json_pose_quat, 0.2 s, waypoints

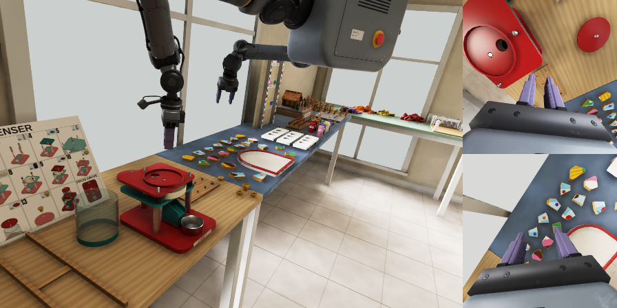R 626 27 280, 37 -10 -93, -25 -97 0, 57. L 208 461 216, -1 1 -100, 97 -24 -1, 22. Base. Camera -674 775 550, 79 -51 -35, -50 -86 12
{"right": {"position": [0.626, 0.027, 0.280], "rotation": [0.025, 0.973, -0.126, 0.191], "gripper": 0.057}, "left": {"position": [0.208, 0.461, 0.216], "rotation": [0.006, -0.789, -0.615, -0.001], "gripper": 0.022}, "base": [0.000, 0.000, 0.000]}

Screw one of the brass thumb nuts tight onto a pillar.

{"right": {"rotation": [0.025, 0.973, -0.126, 0.190]}, "left": {"position": [0.209, 0.460, 0.216]}, "base": [0.045, -0.030, 0.000]}
